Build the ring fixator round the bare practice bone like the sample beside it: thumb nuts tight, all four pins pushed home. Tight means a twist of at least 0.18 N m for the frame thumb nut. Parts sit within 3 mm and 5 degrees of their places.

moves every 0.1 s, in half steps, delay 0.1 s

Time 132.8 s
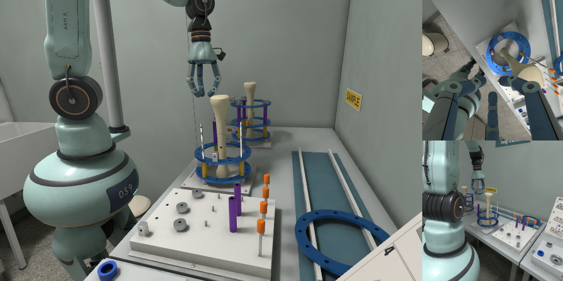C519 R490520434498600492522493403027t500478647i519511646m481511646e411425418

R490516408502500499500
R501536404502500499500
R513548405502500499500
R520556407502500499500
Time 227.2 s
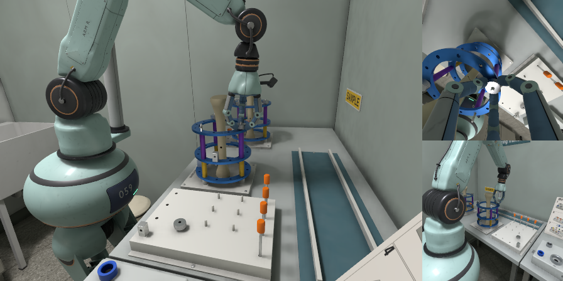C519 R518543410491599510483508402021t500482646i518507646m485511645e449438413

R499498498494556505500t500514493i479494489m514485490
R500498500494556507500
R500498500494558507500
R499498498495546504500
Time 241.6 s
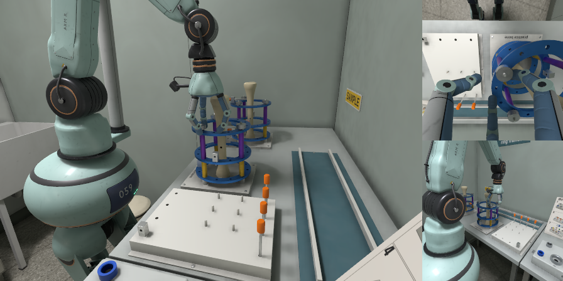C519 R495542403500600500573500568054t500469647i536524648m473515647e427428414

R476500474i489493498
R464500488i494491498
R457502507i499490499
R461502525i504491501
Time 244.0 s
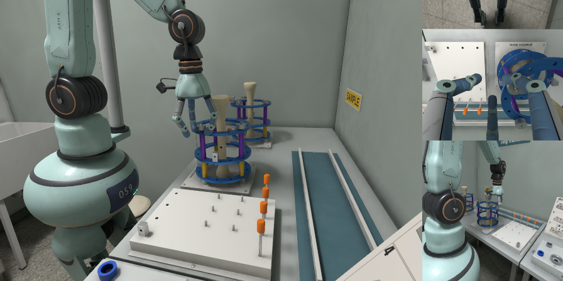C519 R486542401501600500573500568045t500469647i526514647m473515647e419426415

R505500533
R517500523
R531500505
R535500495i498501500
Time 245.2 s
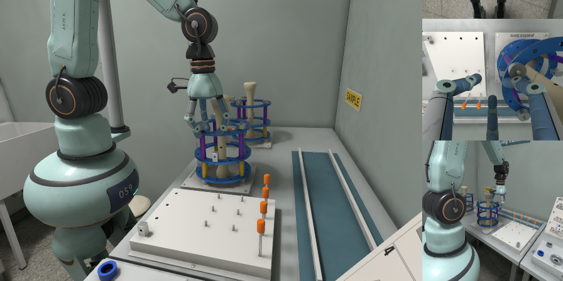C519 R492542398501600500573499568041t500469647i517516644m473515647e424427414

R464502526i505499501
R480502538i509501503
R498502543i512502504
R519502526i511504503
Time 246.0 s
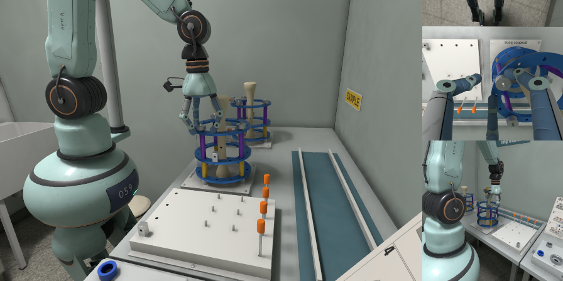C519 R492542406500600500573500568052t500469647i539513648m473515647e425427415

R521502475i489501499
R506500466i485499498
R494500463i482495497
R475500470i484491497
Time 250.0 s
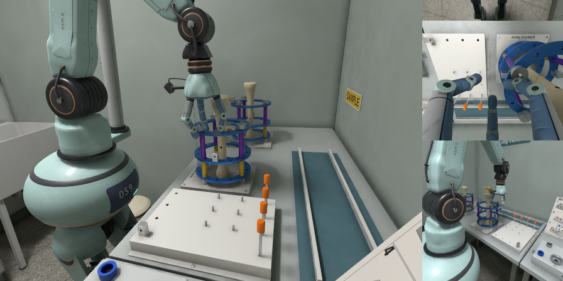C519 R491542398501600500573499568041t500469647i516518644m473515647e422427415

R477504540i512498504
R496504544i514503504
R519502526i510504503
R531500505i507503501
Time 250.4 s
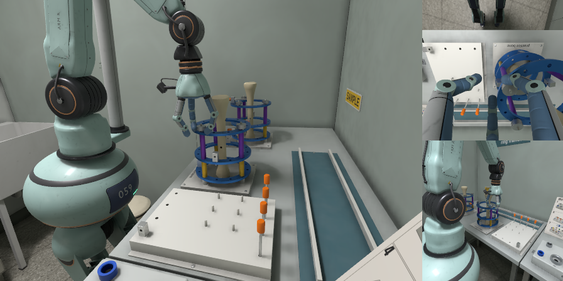C519 R487543406501600500573500568046t500469647i527514647m473515647e420426416

R522500496i501502500
R510500498i497502500
Ri492503499
Ri490503499
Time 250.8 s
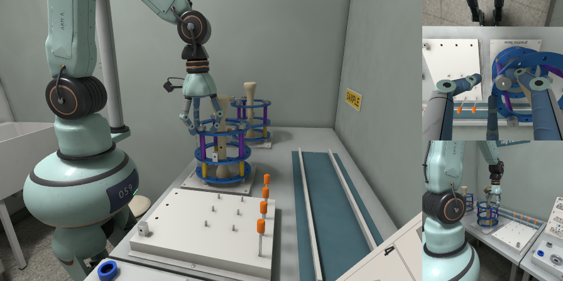C519 R490543406500600500573500568051t500469647i536514648m473515647e423427416

R502500499i490501499
R495498504i489501499
R487496510i488501498
R485490511i488502498
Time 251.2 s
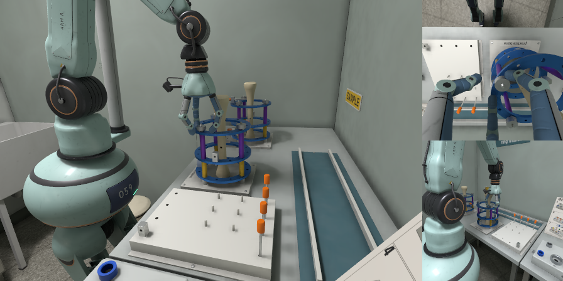C519 R489542407500600500573500568047t500469647i529515647m473515647e421426416

R489486510t500505500i494502499m505498500
R494482505500498500500i500501500
R499482503502494499500t500501500i500498500m501500500
R501488502503484496500t500504498i495494498m505497498
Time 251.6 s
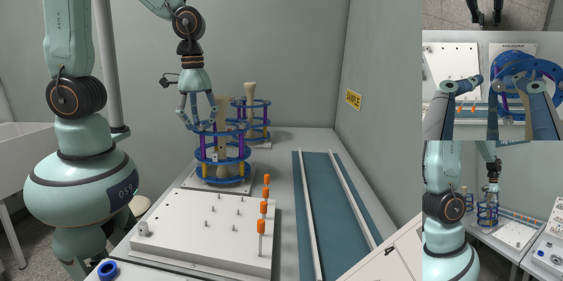C519 R488539408501600500572499570039t500473647i524516646m477514647e417425417

R504498503504474494500t500501500i498497500m501499500
R504502505506468493500t500504499i498498499m505497499
R504500505506466493500t500507498i494497498m508495497
R504500505504466494500t500499501i501501501m499500501
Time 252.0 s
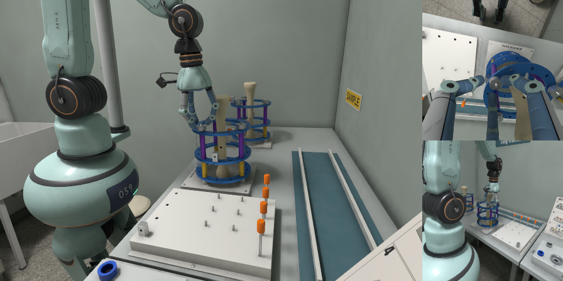C519 R488538409505600504554493584029t500477645i520512645m481511645e415425417

R504500505503466492500t500497501i502501501m497502501
R503500505503468492500i503502502m495503502
R503502505503470492500
R502508504501478493500
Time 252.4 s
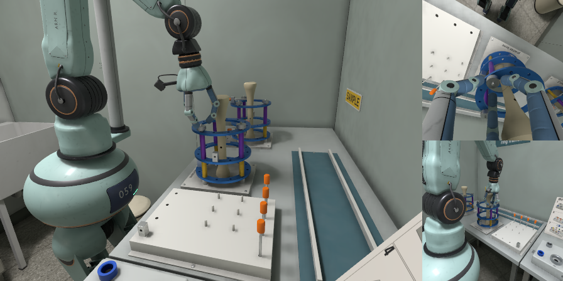C519 R489538411509599508532489594035t500474646i522513646m478513646e414425417

R501514502500486496500
R500516500502494499500
R500518500
R500512500
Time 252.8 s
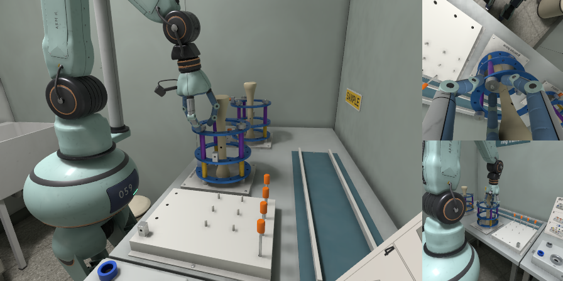C519 R489542411511599510525488596035t500474646i522513647m478513647e416425416

hold
hold
Rt500505500i495497500m505497500
Rt500511500i490494500m510494500
Rt500505500i497498499m503498499
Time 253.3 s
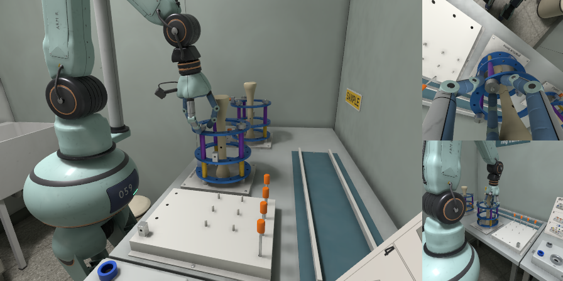C519 R489542411511599510526488596026t500479646i518511647m482511647e417425416

Rt500505498i493496497m507496497
Rt500509495i488492493m513492492
Rt500511495i486492493m515491492
R500500500500504500500t500510495
R500500500501522502500
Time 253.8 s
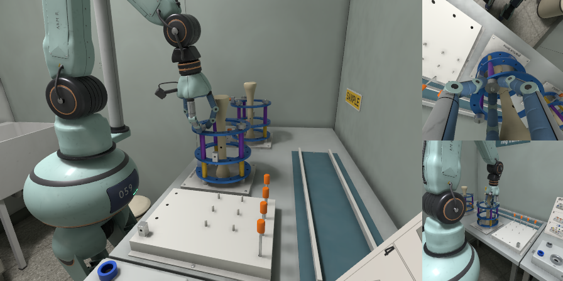C519 R489542411511599510526488596021t500481646i516509646m484509646e417425416

R500500500504540503500
R500500500506550504500t500509496m513491493
R500500500507554506500
R500500500505552506500
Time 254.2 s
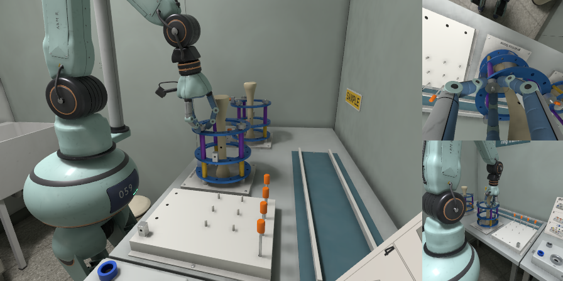C519 R490543411511599509554486583021t500481646i516508646m485510646e417426416

R500500500504550505500t500511495i484494492m513489492
R498500501506552504500t500513494i481493490m515487490
R498500501506552504500t500514493i479493488m516486489
R500500500505552506500m516485489
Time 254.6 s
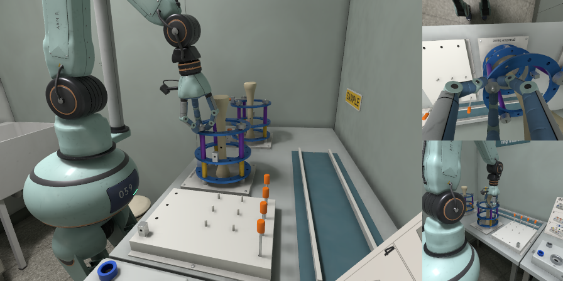C519 R490543411511599509579486560021t500481646i517508646m485511646e417425416

R498498501505550506500
R498498501504538503500
R498500501503526501500
R498500501503518501500i478494488m515484489
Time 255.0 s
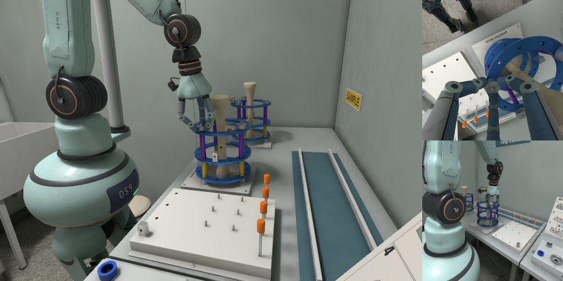C519 R490543411511599509595487527021t500481645i517507646m486511645e417425416

R500498500504518503500
R498498501504518503500
R498500501503516501500i477495488m514483490
R498500501502510499500
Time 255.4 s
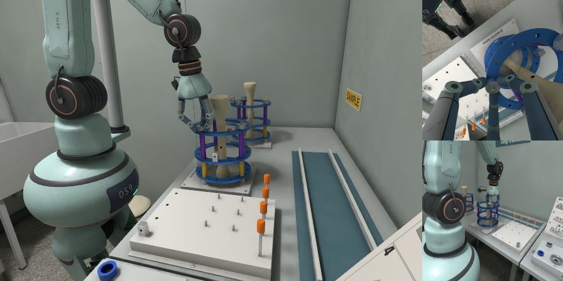C519 R490543411511599509598488515021t500481645i517507646m486511645e417425416

hold
R501498502501502502500
R500500500500500500500i477496488m513482490
hold
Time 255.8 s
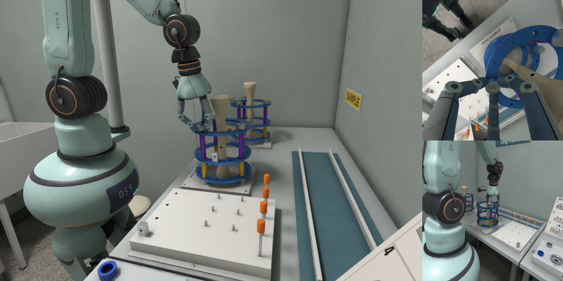C519 R490543411511599509599488512021t500481645i517507646m486511645e417426416

hold
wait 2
Rt500507497i488497495m507492496
Rt500501500i499500500m501500500
Rt500498500i502501500m498501500
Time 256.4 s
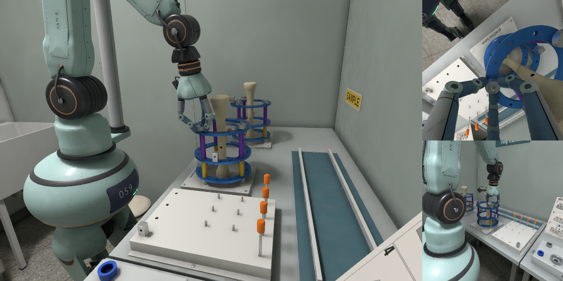C519 R490543411511599509598488513021t500481646i517508646m486511645e416425416

Rt500496500i503502500m496501500
Rt500496500m496501500
Rt500497500i502502500
Ri502502500m497501500
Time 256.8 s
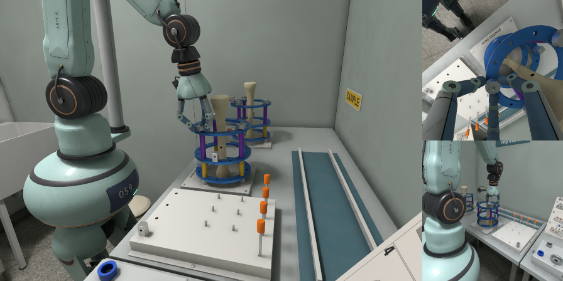C519 R490543411511599509599488512030t500476646i521510647m482513646e416425416

Rt500499500i502503500m497500500
R500492500t500499501m497500501
R497478499t500498501
R496472495t500501500i496499499m501499500
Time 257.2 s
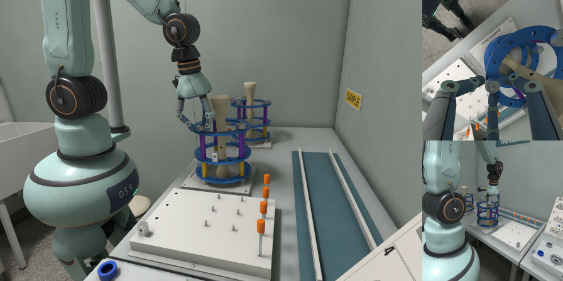C519 R489540411511599509599488512034t500475647i523512647m478513646e415425417

R494472496500498500500t500506498i490495497m508495497
R487480486500494500500t500503499i497499499m503498499
R474490468498486501500t500499501i502501501m499500501
R460504448497476499500
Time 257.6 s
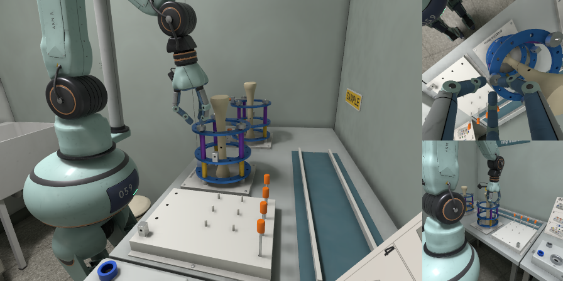C519 R486536407511599509598488517026t500478646i518510645m482511645e410425418

R448518427497468499500t500498501
R445532417497462499500
R451544415497460499500
R456554412495458498500
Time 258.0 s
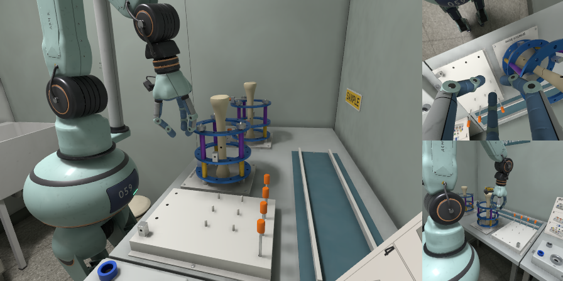C519 R475542390510599511589486543031t500476647i521512647m480512647e411425416

R460560415495454498500
R463564418495454498500
R465566417496452500500
R465568417497450499500
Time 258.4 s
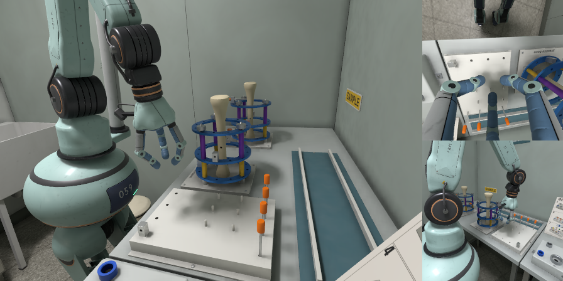C519 R467556372507599512569486571031t500476647i521512647m480512647e422428405

R464570420496448497500
R466566428496452497500
R471554439496458497500
R478540453497468499500
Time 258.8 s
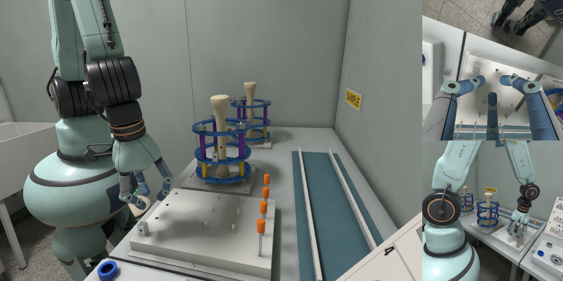C519 R460569356505599513540486591031t500476647i521512647m480512647e430435388

R483528468497478499500
R491514485497488499500
hold
hold
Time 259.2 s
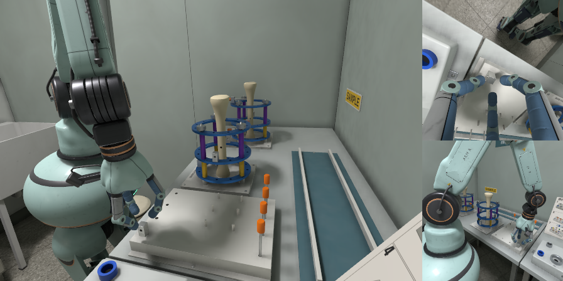C519 R457573352504599513530487595031t500476647i521512647m480512647e431437383

R500500500
hold
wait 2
R502508499
R501516497
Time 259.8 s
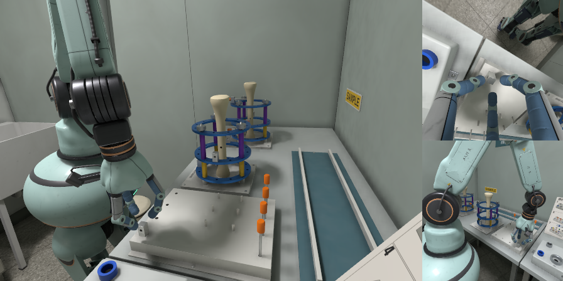C519 R457573352504599512530487595031t500476647i521512647m480512647e432437383

R501522497
R500526500
R500524500
R500514500
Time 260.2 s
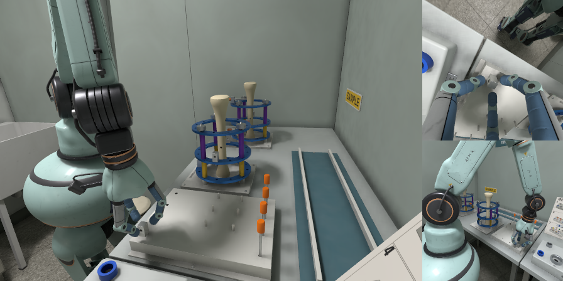C519 R457578351504599513530487595031t500476647i521512647m480512647e434440379

R500506500
hold
hold
R500500500t500506500i495497500m505497500
Rt500504499i498499499m502499499
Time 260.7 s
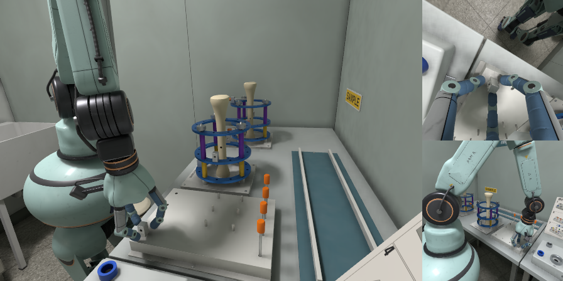C519 R457580351504599512530487595031t500476647i521512647m480512647e435441379

Rt500505498i493496497m507496497
Rt500505500i496498500m504498500
Rt500503501i498499501
Rt500503501i503502501m497502501
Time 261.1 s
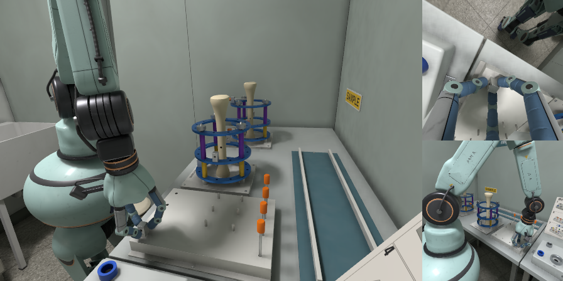C519 R457580351504599512530487595019t500482646i515509645m485509645e435441379

Rt500502500i500501500m501500500
Rt500503498i494497497m506497497
Rt500507496i488493495m512493495
Rt500509495i486492493m514492493
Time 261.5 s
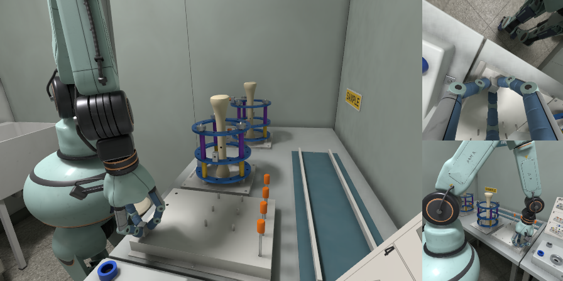C519 R457580351504599512530487595015t500486645i514508645m486508646e435441379

hold
Ri488494494
hold
hold
R500488500
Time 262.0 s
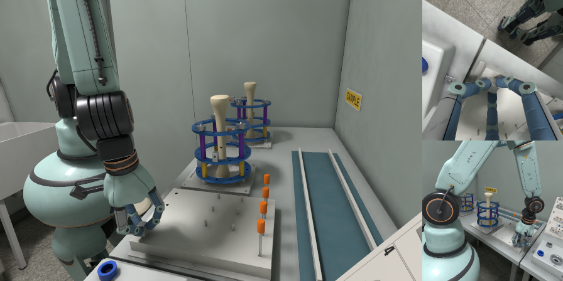C519 R457580351504599512530487595013t500487645i514507645m487507645e435441379

R500478500
R501478502500502500500
R503482507501506502500
R511478524501516502500
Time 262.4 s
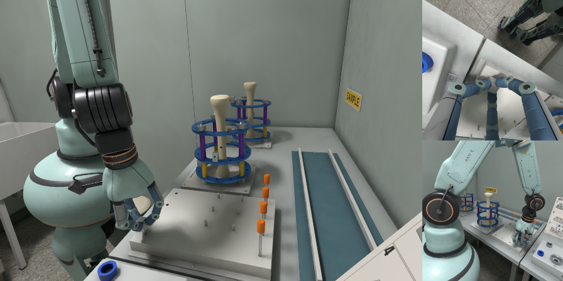C519 R458576352504599512531487594013t500487645i514507645m487506645e433438382

R521472541499530503500
R530462559499544503500t500507497i487496494m513495494
R535454574499552503500
R536448580499556503500
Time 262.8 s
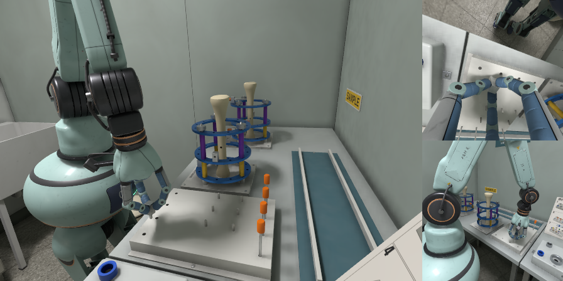C519 R463569362506599510554488583012t500487645i514507645m487507646e430432394

R537444582499556503500
R533442579501554502500
R531442580500554500500
R531442580500552500500
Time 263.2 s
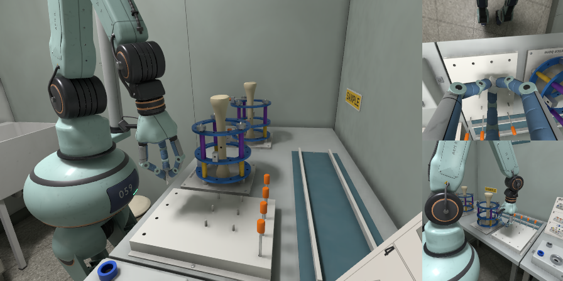C519 R470556380508600506584490554012t500488645i514507645m487507646e420427410

R530440581502550499500
R527440580502548499500
R524442584501548497500
R523448586501544497500
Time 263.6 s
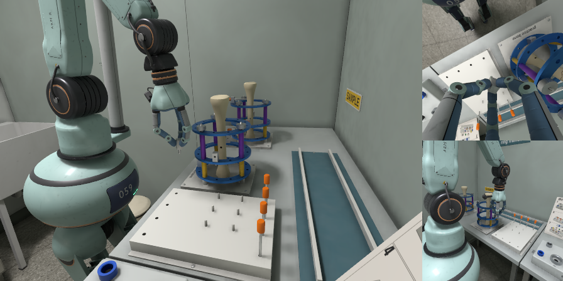C519 R476544397510599502597490520012t500488645i514507645m487507646e407424418

R525452590501544497500
R524462593501542497500m514495493
R524476593501538497500
R523492582503532496500
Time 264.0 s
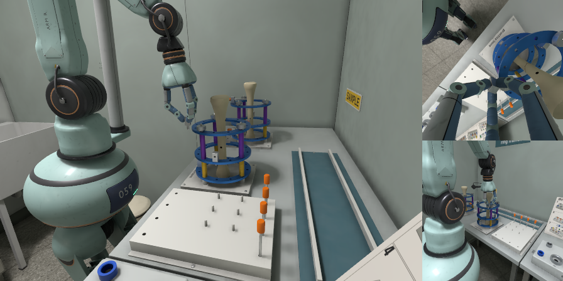C519 R481534417512599498598487488012t500488645i514507645m487507646e401424418

R519502568503526496500
R513506547501518497500
R508504527502510499500
R505502511502504499500
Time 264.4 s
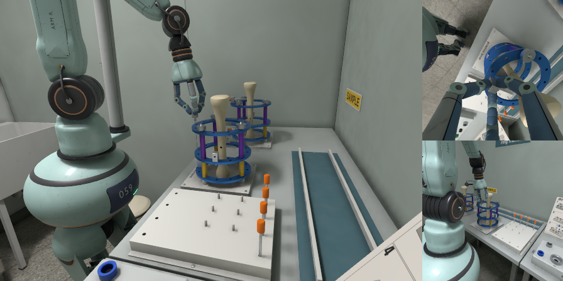C519 R484535430514599496595486471012t500488645i514507645m487507646e406424417

R502502504t500505498i486496494
hold
R500500500
hold
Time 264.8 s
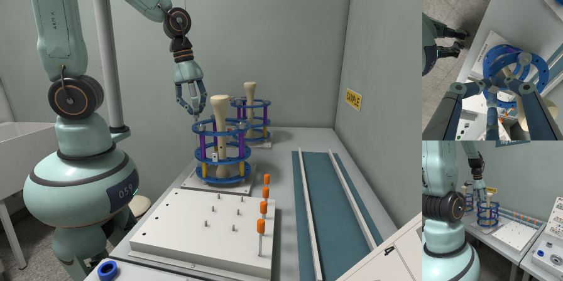C519 R485535431514599496594486470013t500488645i514508646m487507646e406424417

Ri486496493m514495492
hold
hold
R500502500
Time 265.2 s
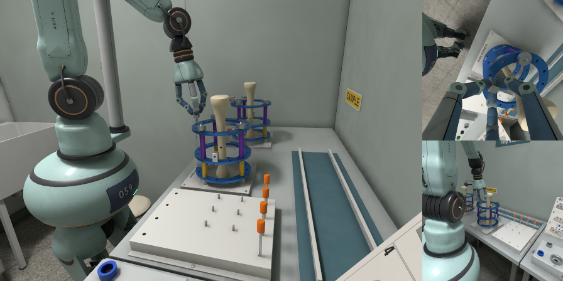C519 R485535431514599497594486470012t500488645i514508646m487507646e406424417

R498506501500498500500
R497510499497498499500
R499512498497498499500
R500510500
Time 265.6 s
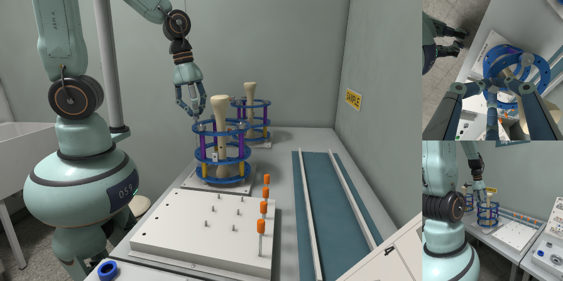C519 R485537431515599496595485471012t500488645i514508646m487507645e407424418

R500510500
R500512500
R500512500
R500512500
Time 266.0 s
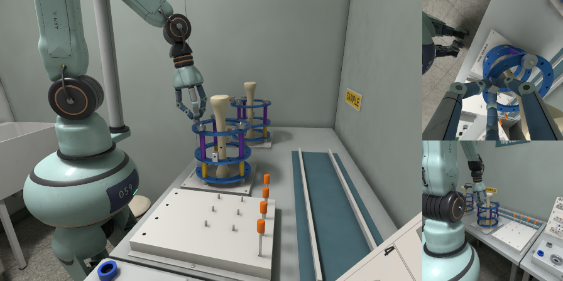C519 R485539431515599496595485472012t500488645i514508646m487507645e408424418

R500512500
R500508500
hold
hold
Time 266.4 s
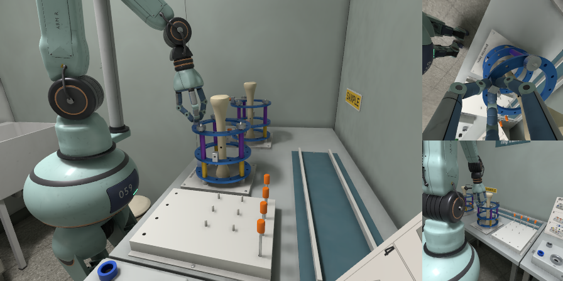C519 R485541431515599496595485472012t500488645i513507645m487507645e410425418

Rt500503498i490497495m511497495
Rt500501500i497499499m503499499
Rt500499500i501501500m499501500
Rt500497500i503502500m497502500
Rt500493500i504503500m496503500
Rt500491500i506504500m493505500
Rt500493501i504503501m495503501
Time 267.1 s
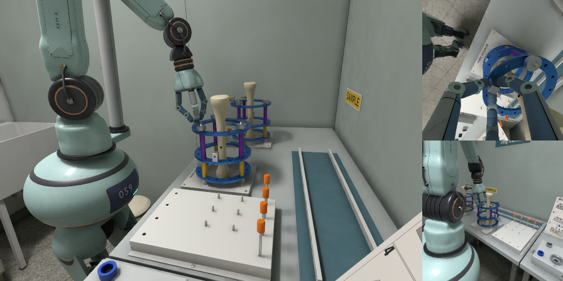C519 R485541431515599496595485472021t500482645i517510646m483509646e410425418

Rt500496501m497502501
R500496500t500498501
R498486501
R496476502t500501500i499499500m502500500
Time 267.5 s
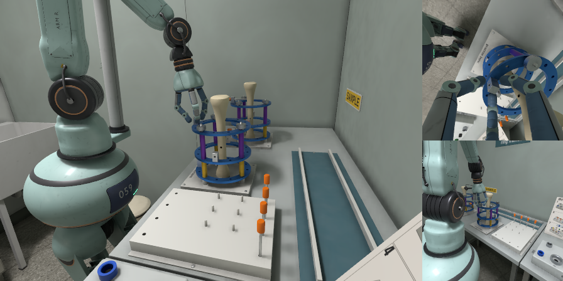C519 R485540431514599496595485472031t500477646i520512646m479512647e409424418

R496474500t500501500i499500500m501500500
R495478494
R496478478500502500500
R498474459498506501500t500499500
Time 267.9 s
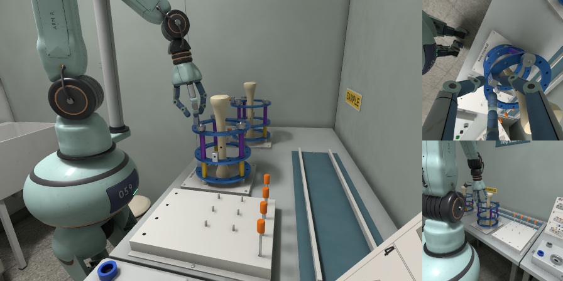C519 R484536430515599496595485472030t500478646i520512646m480512646e405424417

R498468435494508501500
R503464417492510502500
R517472410490510502500
R536486412490510502500
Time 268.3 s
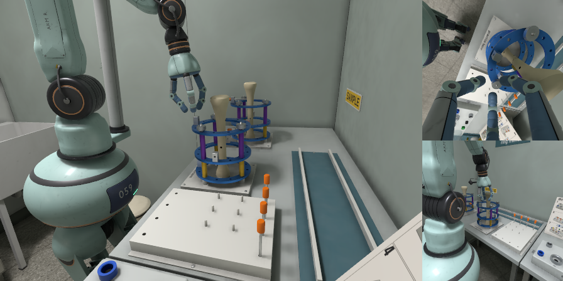C519 R484528415514599491593484466030t500477646i520512646m480512646e401424418

R556502418488510503500
R568514424486512502500
R576524431484512503500
R579530438481510502500
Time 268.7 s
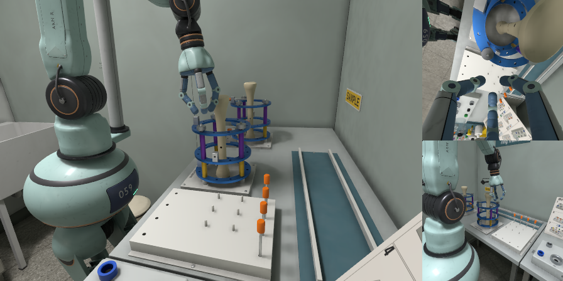C519 R496529397510598482590483460030t500477646i520512646m480512646e417426417

R581536442481510502500
R580542445481508502500
R579550447478508501500
R574556452477508502500
